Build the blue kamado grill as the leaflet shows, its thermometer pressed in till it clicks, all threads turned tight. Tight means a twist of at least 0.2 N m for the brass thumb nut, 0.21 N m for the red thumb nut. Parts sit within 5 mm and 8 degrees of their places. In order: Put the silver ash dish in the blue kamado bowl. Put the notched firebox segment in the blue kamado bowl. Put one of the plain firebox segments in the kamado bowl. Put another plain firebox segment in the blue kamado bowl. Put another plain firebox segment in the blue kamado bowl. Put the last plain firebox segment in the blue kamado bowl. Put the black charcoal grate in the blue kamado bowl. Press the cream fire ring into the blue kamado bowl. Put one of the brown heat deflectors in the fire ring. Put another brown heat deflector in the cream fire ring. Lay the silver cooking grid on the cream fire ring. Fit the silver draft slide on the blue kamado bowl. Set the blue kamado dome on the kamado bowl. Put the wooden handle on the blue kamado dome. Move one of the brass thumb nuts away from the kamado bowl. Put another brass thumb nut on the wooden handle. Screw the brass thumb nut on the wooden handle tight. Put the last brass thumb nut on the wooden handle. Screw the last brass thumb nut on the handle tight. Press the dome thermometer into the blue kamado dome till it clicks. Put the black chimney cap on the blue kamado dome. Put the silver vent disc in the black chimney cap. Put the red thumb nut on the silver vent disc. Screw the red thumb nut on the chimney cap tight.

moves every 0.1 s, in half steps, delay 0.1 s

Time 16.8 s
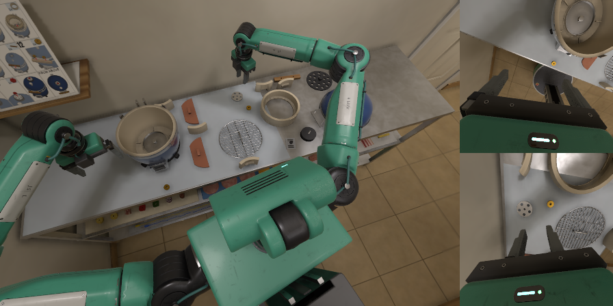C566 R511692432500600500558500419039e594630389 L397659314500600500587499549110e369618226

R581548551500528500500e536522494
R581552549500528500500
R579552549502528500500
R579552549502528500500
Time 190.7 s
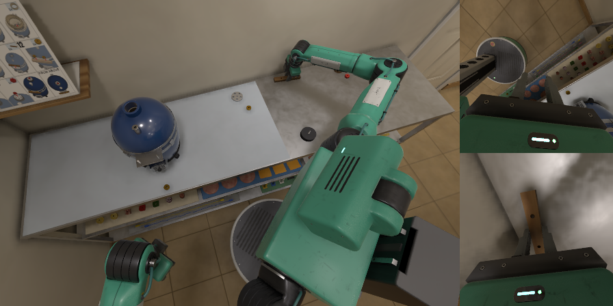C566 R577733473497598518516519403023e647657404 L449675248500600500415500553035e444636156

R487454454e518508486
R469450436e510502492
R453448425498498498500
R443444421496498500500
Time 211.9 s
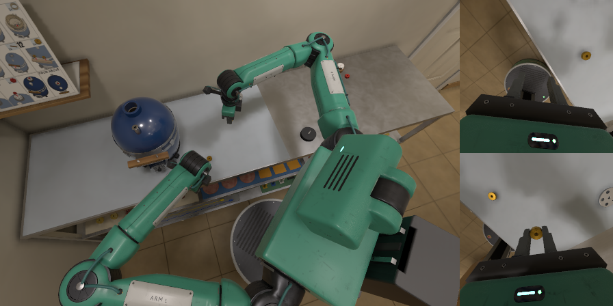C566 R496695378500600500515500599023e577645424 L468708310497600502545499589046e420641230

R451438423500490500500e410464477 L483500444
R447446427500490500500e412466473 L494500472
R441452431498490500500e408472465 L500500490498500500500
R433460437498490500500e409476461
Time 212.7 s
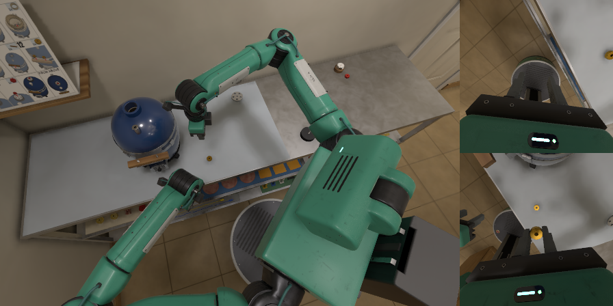C566 R469676349501600500499500600023e538632409 L464709297500600500545500589046e420642216

R401494457500490502500e417496437
R403498459500490502500 L502498500
R408500463500490502500
R420502469500490502500
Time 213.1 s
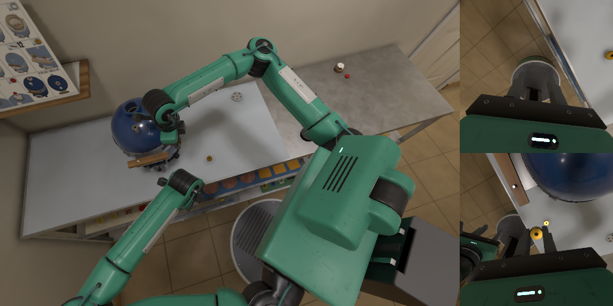C566 R448675339501600500492500600023e520630396 L464709297500600500545500589046e420642216

R430502473500492502500
R440510477502494502500
R446522479502492502500
R464520486 L502498500
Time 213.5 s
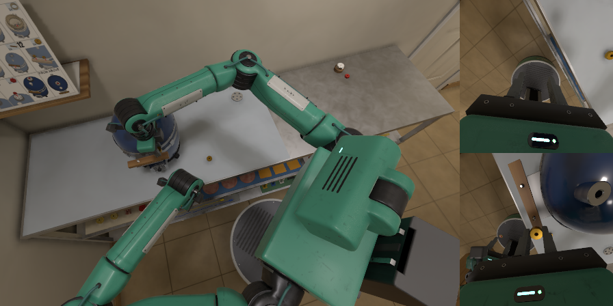C566 R433675333500600500486500599023e508631384 L464709297500600500545500589046e420642216

R486508496
hold
hold
hold
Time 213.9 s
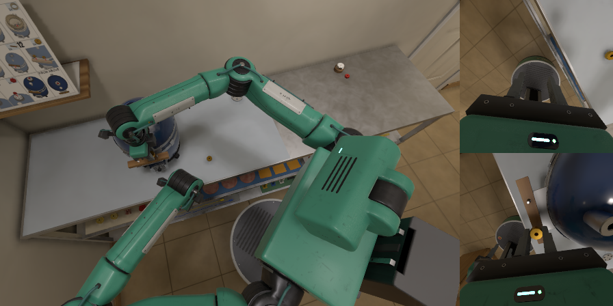C566 R426679331500600500483500599023e505633380 L464709297500600500545500589046e420642216

hold
hold
R504498504 L502498502
hold
hold
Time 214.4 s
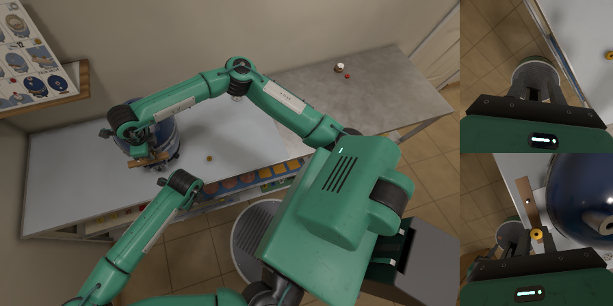C566 R426679331500600500483500599023e505633380 L464709297500600500545500589046e420642216

hold
R514502502498500500500
R522506504
R518508506
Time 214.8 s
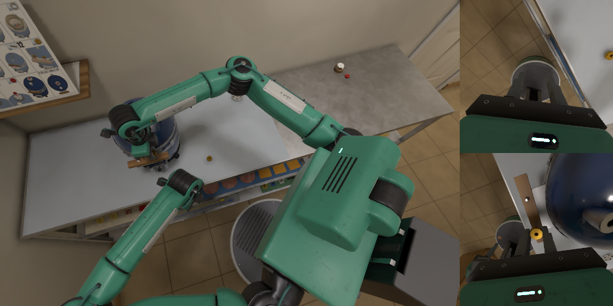C566 R428679331500600500483500599023e506633381 L464709297500600500545500589046e420642216

R510508504
hold
L502500500
hold
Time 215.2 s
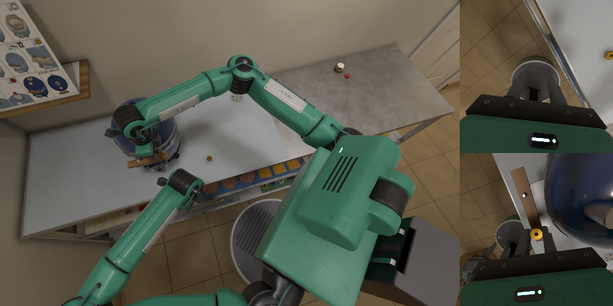C566 R429681332500600499484500599023e507634383 L464709297500600500545500589046e420642216

hold
R504498500500506500500
R504500500500538500500
R504502500500572500500
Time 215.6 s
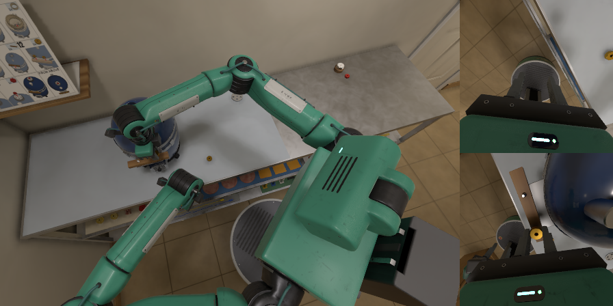C566 R429681332500600500488500599023e507634383 L464709297500600500545500589046e420642216

R504504500500590500500
R504504500498594498500
R504502500498594498500
R504502500500592500500
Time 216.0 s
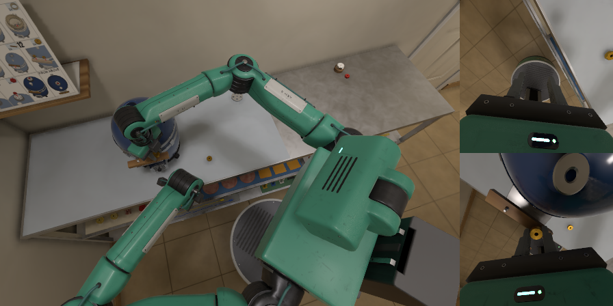C566 R429682332500600499552501586023e507634383 L464709297500600500545500589046e420642216

R502502500500592500500
R502502500500594500500
R504500500500594500500
R504498500500594500500
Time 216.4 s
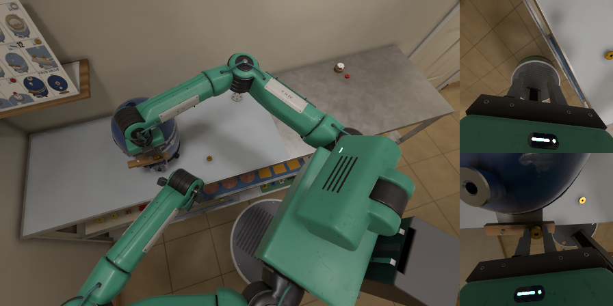C566 R429683332500600500594500533023e508632383 L464709297500600500545500589046e420642216

R504498500498594500500
R504502500498594500500
R502504500500592500500
R502506500500592498500
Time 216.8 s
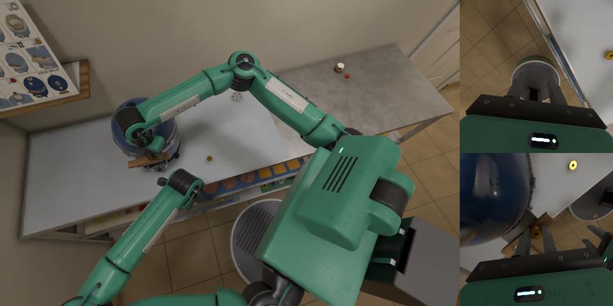C566 R429683332500600499594500465023e508631383 L464709297500600500545500589046e420642216

R502506500500594498500
R502506500500594500500
R502506500500594500500
R502504500498594500500
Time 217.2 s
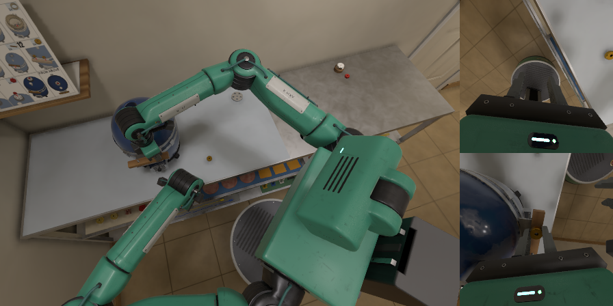C566 R429683332500600500549500413023e508628382 L464709297500600500545500589046e420642216

R502504500498594500500
R502504500498592498500
R502504500498592498500
R502504500500594500500
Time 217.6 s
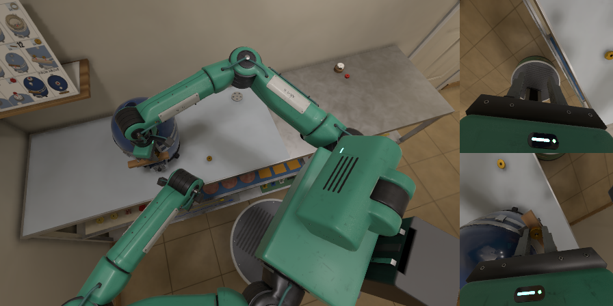C566 R429683332500600499491499400023e509626381 L464709297500600500545500589046e420642216

R502504500500594500500
R502504500500594500500
R502504500500594500500
R502504500498594498500
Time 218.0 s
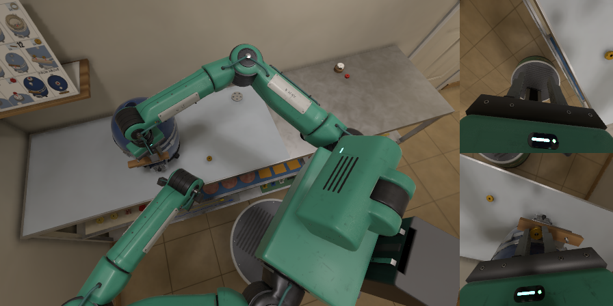C566 R429683332500600500423500436023e509623381 L464709297500600500545500589046e420642216

R502504500498592498500
R502504500500592500500
R502504500500594500500
R502504500500594498500 L502498500
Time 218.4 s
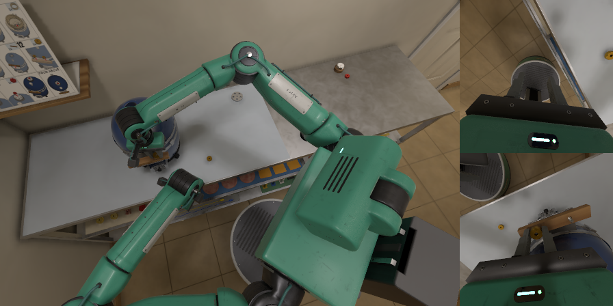C566 R429683332500600499400500499023e510620379 L464709297500600500545500589046e420642216

R502504500500594498500
R502504500500590500500
R502504500500562500500
R502504500500526500500
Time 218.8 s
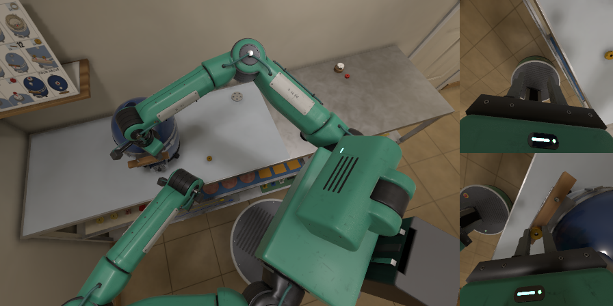C566 R429683332500600500421500561023e510616378 L464709297500600500545500589046e420642216

hold
hold
R502500500500454500514
R504500500500408500500
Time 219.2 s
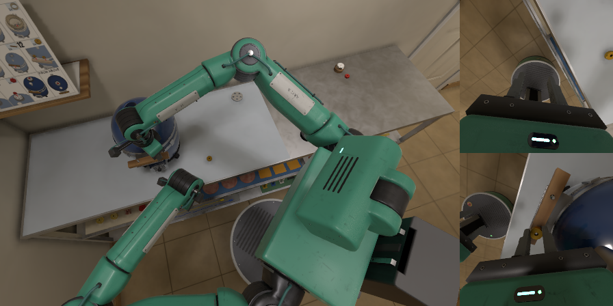C566 R429683332500600500422500563023e510615377 L464709297500600500545500589046e420642216

R504500500500390500500
R504498500500390500500
R504496500500392502500
R502494500500392502500
